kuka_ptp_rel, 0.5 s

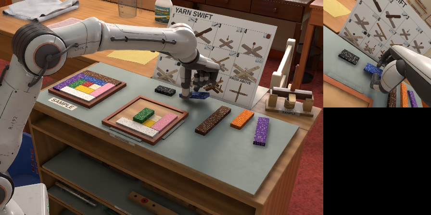R joints -20 25 79 9 46 -45, 721 321 904, 3 2 -100, 75 66 3, 15, tips 26 41 154, 24 91 158, 9 64 89, -14 61 79, -31 60 72. Torso joints 332. Base. Camera 287 -770 1563, 24 82 -52, 96 -27 1

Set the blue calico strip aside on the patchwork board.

PTP_REL {A1 3.06, A2 0.81, A3 3.36, A4 15.09, A5 -1.98, A6 -10.09}
GRIP(0.4)
